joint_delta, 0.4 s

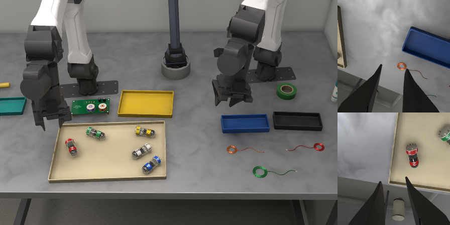R joints -11 -7 114 56 91 -26, 323 -373 108, 28 -7 -96, -24 96 -14, 39. L joints 34 -1 108 57 88 35, 292 107 112, 22 -18 -96, 1 98 -19, 39. Camera 1167 -111 955, -71 5 -70, 9 100 -2

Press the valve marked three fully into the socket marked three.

R565480529489499502499
